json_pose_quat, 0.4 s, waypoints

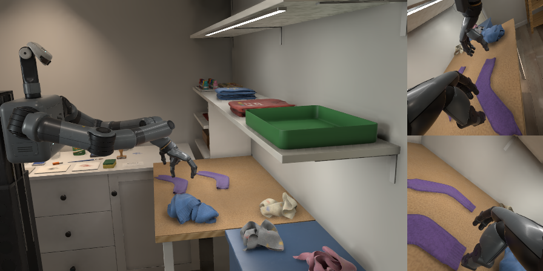R 651 32 918, 0 0 -100, 100 -6 0, 70, tips 17 4 123, 28 90 125, 6 90 125, -16 90 121. L 583 240 915, 0 1 -100, -70 72 1, 40, tips 17 -19 124, 26 -75 125, 6 -75 125, -15 -75 121. Base. Camera 639 -1599 1463, 7 97 -22, 100 -8 -4
{"right": {"position": [0.651, 0.032, 0.918], "rotation": [0.001, 0.729, 0.684, -0.001], "gripper": 0.070, "thumb": [0.017, 0.004, 0.123], "index": [0.028, 0.090, 0.125], "middle": [0.006, 0.090, 0.125], "ring": [-0.016, 0.090, 0.121]}, "left": {"position": [0.583, 0.240, 0.915], "rotation": [0.005, -0.376, 0.927, 0.006], "gripper": 0.040, "thumb": [0.017, -0.019, 0.124], "index": [0.026, -0.075, 0.125], "middle": [0.006, -0.075, 0.125], "ring": [-0.015, -0.075, 0.121]}, "base": [0.000, 0.000, 0.000]}

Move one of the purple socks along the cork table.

{"right": {"position": [0.653, 0.032, 0.917], "rotation": [0.000, 0.729, 0.684, -0.002], "thumb": [0.017, 0.003, 0.123], "index": [0.027, 0.090, 0.125], "middle": [0.006, 0.091, 0.125]}, "left": {"position": [0.585, 0.240, 0.914], "rotation": [0.003, -0.376, 0.927, 0.006], "ring": [-0.015, -0.076, 0.121]}, "base": [0.072, 0.001, 0.027]}
